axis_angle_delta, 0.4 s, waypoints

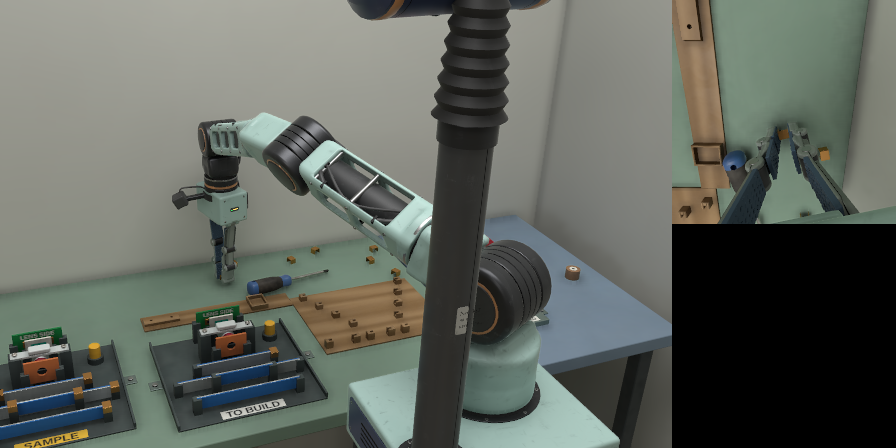R 694 175 27, -1 0 -100, 96 27 -1, 14. Base. Camera -694 529 803, 83 -36 -43, -38 -92 3

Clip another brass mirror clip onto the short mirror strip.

position: -4.3 1.8 4.2; gripper: 0.1
base: -0.1 0.0 0.0
